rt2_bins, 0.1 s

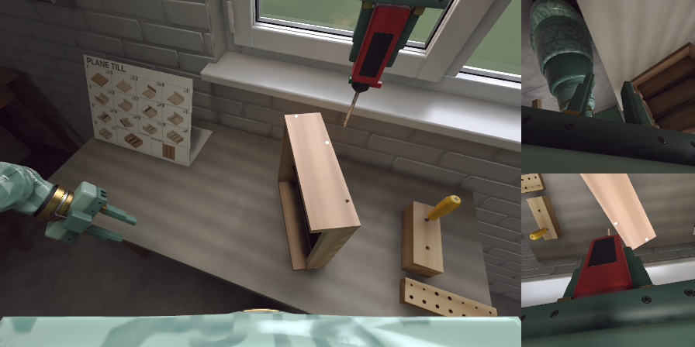R 466 -170 508, 0 0 -100, 26 96 0, 42. L 317 309 188, -3 -57 -82, 65 -64 42, 38. Base. Head 0 55. Camera 109 0 703, 57 0 -82, 0 -100 0

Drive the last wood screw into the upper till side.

0 128 128 128 128 128 128 181 128 128 128 128 128 128 166 128 128 128 128 128
